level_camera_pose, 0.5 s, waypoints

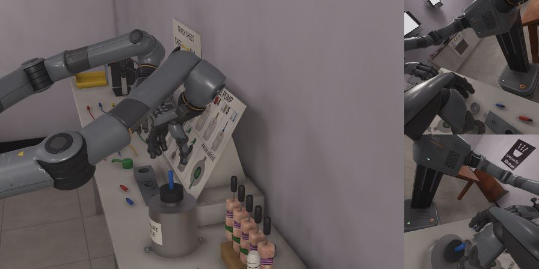R -96 523 1213, 0 100 1, -81 -1 59, 68, tips 17 4 124, 27 88 125, 6 89 125, -16 89 121. L -200 548 1506, 1 100 0, 22 0 98, 62, tips 17 -7 124, 27 -86 125, 6 -86 125, -16 -86 121. Camera 1600, -1 36 93, 100 3 0
R476631553500600501419499559068t500500500i500500500m500500500r500500500 L450637627501600500522500598062t500500500i500500500m500500500r500500500

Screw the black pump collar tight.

R476636556500600500412500548068 L435658667500600500496500600062
